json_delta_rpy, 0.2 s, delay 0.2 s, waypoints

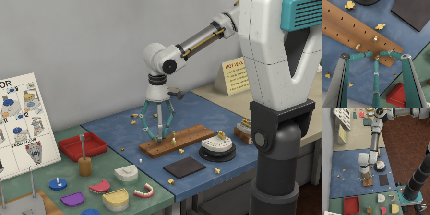R 546 -17 32, 0 0 -100, -2 100 0, 27, tips 0 -20 200, 17 10 200, -17 10 199. Base. Camera -753 878 869, 74 -52 -42, -58 -82 -1

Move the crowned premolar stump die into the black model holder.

{"arm": {"position": {"x": 0.1, "y": 0.0, "z": -3.3}, "rotation": {"roll": 0.0, "pitch": -0.1, "yaw": 0.0}, "grip": 0.14, "thumb": {"thumb_x": 0.0, "thumb_y": 2.0, "thumb_z": 0.0}, "index": {"index_x": -1.6, "index_y": -1.0, "index_z": 0.0}, "middle": {"middle_x": 0.3, "middle_y": 0.1, "middle_z": 0.0}}}
